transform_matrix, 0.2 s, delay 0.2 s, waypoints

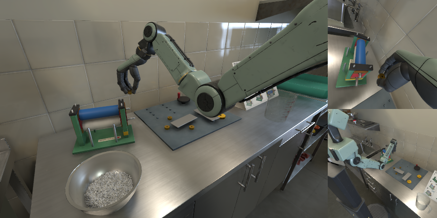R 752 -72 204, -1 0 -100, 94 35 -1, 16, tips 20 41 147, 27 76 150, 5 75 149, -16 71 146. Base. Camera 209 378 448, 55 -71 -45, -79 -61 -2
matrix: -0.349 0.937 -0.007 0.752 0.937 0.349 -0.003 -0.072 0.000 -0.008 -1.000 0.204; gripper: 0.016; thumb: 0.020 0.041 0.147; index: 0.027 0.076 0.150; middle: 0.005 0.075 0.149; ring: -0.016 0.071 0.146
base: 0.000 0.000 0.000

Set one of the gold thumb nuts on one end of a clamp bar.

matrix: -0.403 0.915 -0.005 0.762 0.915 0.403 0.003 -0.029 0.005 -0.003 -1.000 0.210; gripper: 0.001; thumb: 0.022 0.065 0.138; index: 0.026 0.059 0.144; middle: 0.006 0.066 0.146
